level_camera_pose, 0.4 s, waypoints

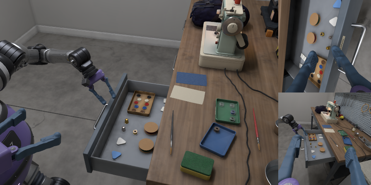R -224 418 388, 54 22 81, 82 7 -57, 100. L -135 727 844, 54 76 -36, -84 47 -26, 33. Camera 874, 0 64 77, 100 0 0
R444604347554522581582507443100 L466682461554576464416547474033

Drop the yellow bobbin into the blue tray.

L480682452554580473427528438033
